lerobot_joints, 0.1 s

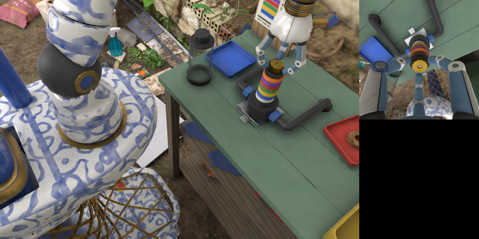R joints -10 32 -36 98 21 58 117, 513 -134 995, 0 -1 -100, -86 -50 1, 42, tips 0 -29 146, 26 15 147, -25 14 147. Torso joints 558. Base. Camera 9 -431 1499, 33 47 -82, 83 -57 0
{"j1.pos": -10.4, "j2.pos": 31.6, "j3.pos": -36.0, "j4.pos": 97.6, "j5.pos": 20.8, "j6.pos": 57.7, "j7.pos": 117.0, "grip.pos": 30, "thumb_x.pos": 0.0, "thumb_y.pos": -28.7, "thumb_z.pos": 146.2, "index_x.pos": 25.5, "index_y.pos": 14.6, "index_z.pos": 146.9, "middle_x.pos": -25.3, "middle_y.pos": 14.4, "middle_z.pos": 146.9, "t1.pos": 558.2, "forward.pos": 0.0, "left.pos": 0.0, "turn_left.pos": 0.0}

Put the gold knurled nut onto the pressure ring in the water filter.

{"j1.pos": -6.0, "j2.pos": 29.9, "j3.pos": -29.5, "j4.pos": 97.9, "j5.pos": 16.6, "j6.pos": 56.4, "j7.pos": 92.2, "grip.pos": 30, "thumb_x.pos": 0.0, "thumb_y.pos": -29.1, "thumb_z.pos": 146.5, "index_x.pos": 25.8, "index_y.pos": 15.2, "index_z.pos": 146.1, "middle_x.pos": -25.2, "middle_y.pos": 14.3, "middle_z.pos": 147.0, "t1.pos": 558.2, "forward.pos": 0.0, "left.pos": 0.1, "turn_left.pos": 0.0}
